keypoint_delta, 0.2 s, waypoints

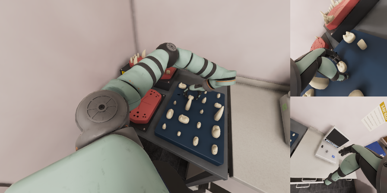R 434 -21 -19, 0 100 0, 85 0 52, 81, tips 13 -10 103, 18 89 104, 3 90 105. L 257 456 430, 0 100 0, 88 0 -48, 44, tips 13 -11 105, 20 -68 105, 6 -68 105. Base. Head 58 44. Camera 468, -4 71 70, 100 6 0

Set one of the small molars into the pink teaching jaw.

R500500500 L500501500494500504504500498t500496499i500504500m500504500 B500500500
